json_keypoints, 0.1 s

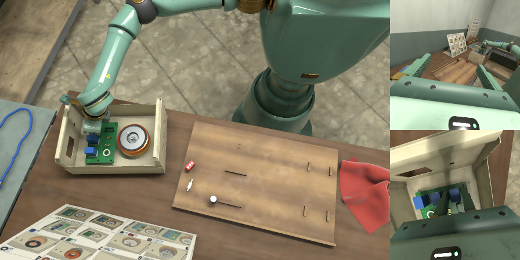R 412 -721 54, 2 -38 -93, -100 -9 1, 30. L 403 242 404, 49 -86 -13, -87 -48 -6, 110. Camera 755 -316 892, -39 -8 -92, -9 99 -4
{"right": {"points": [409.5, -675.4, 165.1, 437.3, -718.4, 53.8, 387.5, -722.9, 54.3]}, "left": {"points": [345.2, 345.9, 419.5, 346.6, 210.8, 399.8, 460.3, 273.5, 407.7]}}

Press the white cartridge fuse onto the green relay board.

{"right": {"points": [410.5, -670.7, 198.9, 439.3, -713.1, 87.5, 389.6, -718.2, 87.8]}, "left": {"points": [345.3, 346.1, 419.3, 346.7, 211.1, 399.7, 460.4, 273.7, 407.6]}}
